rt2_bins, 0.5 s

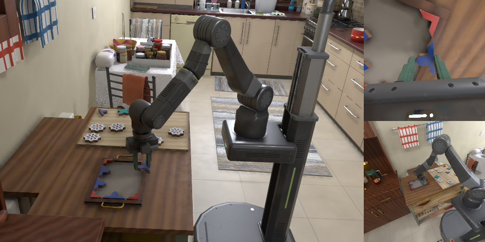R 527 304 55, 0 -1 -100, -92 -40 0, 38. Base. Camera 425 1395 787, -3 -90 -44, -100 1 5

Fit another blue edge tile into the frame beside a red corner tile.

0 143 184 124 128 128 55 186 128 128 128
